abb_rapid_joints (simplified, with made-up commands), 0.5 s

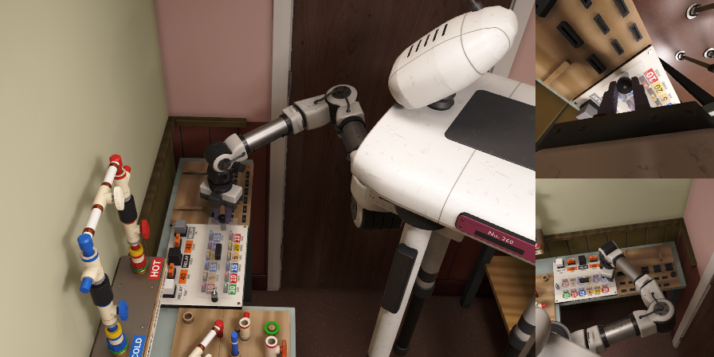R joints 54 96 -101 116 -89 77 141, 676 26 58, 0 0 -100, -98 -19 0, 25. Torso joints 618. Base. Camera -33 845 1156, 42 -62 -66, -82 -57 1
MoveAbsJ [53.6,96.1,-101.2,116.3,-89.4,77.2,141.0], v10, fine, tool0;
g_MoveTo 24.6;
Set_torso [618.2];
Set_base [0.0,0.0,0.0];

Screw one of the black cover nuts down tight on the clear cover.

MoveAbsJ [53.6,96.5,-101.4,116.4,-89.1,76.9,167.2], v10, fine, tool0;
g_MoveTo 0.0;
Set_base [0.0,0.1,0.0];
